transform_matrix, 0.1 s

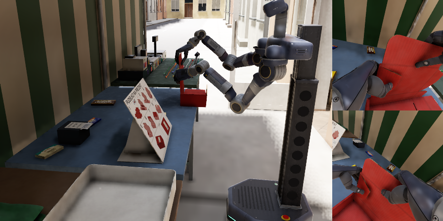R 596 -242 1058, 7 27 -96, 93 34 16, 0, tips 24 45 123, 22 56 126, 5 51 124, -12 47 120, -27 48 108. L 585 -165 980, 16 -80 -57, -99 -16 -6, 4, tips 15 -37 123, 20 -56 125, 4 -57 125, -12 -57 121, -28 -58 109. Base. Camera 319 1761 1398, 18 -93 -31, -98 -18 -1
right matrix: -0.372 0.926 0.066 0.596 0.900 0.343 0.270 -0.242 0.227 0.160 -0.961 1.058; gripper: 0.000; thumb: 0.024 0.045 0.123; index: 0.022 0.056 0.126; middle: 0.005 0.051 0.124; ring: -0.012 0.047 0.120; little: -0.027 0.048 0.108
left matrix: 0.045 -0.986 0.160 0.585 -0.574 -0.156 -0.804 -0.165 0.818 -0.055 -0.573 0.980; gripper: 0.004; thumb: 0.015 -0.037 0.123; index: 0.020 -0.056 0.125; middle: 0.004 -0.057 0.125; ring: -0.012 -0.057 0.121; little: -0.028 -0.058 0.109
base: 0.000 0.000 0.000

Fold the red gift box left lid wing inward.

right matrix: -0.427 0.900 0.088 0.593 0.878 0.390 0.277 -0.241 0.215 0.196 -0.957 1.056; thumb: 0.019 0.072 0.108; index: 0.020 0.034 0.115; middle: 0.005 0.045 0.121; ring: -0.012 0.045 0.119
left matrix: 0.044 -0.974 0.223 0.581 -0.574 -0.207 -0.792 -0.166 0.818 -0.093 -0.568 0.977; gripper: 0.000; thumb: 0.018 -0.061 0.113; index: 0.020 -0.041 0.119; middle: 0.004 -0.050 0.122; ring: -0.012 -0.056 0.120; little: -0.027 -0.057 0.109
